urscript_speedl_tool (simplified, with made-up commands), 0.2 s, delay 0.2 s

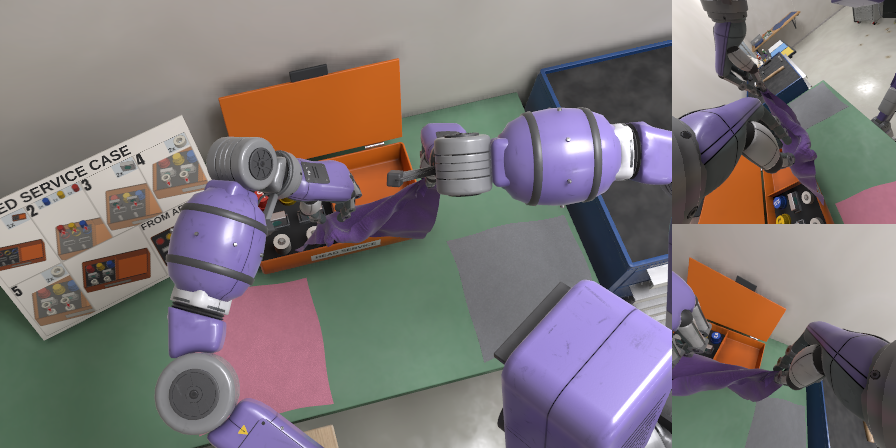R 121 943 507, 0 100 -6, 1 6 100, 0, tips 16 39 125, 23 50 126, 8 48 125, -10 43 55. L -32 973 457, 2 100 1, -96 2 -28, 16, tips 15 -31 124, 21 -61 127, 4 -63 125, -14 -66 123. Base. Camera 1300, -2 91 41, 100 3 0

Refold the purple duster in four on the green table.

right: speedl(in_tool([0.000, 0.000, 0.000, 0.00, 0.00, 0.00]), a=5)
right: rq_move(255)
right: set_thumb([0.000, 0.000, 0.000])
right: set_index([0.000, 0.000, 0.000])
right: set_middle([0.000, 0.000, 0.000])
right: set_ring([0.000, 0.000, 0.000])
left: speedl(in_tool([0.000, 0.000, 0.000, 0.00, 0.00, 0.00]), a=5)
left: rq_move(145)
left: set_thumb([0.000, 0.000, 0.000])
left: set_index([0.000, 0.000, 0.000])
left: set_middle([0.000, 0.000, 0.000])
left: set_ring([0.000, 0.000, 0.000])
set_base([0.000, 0.000, 0.00])
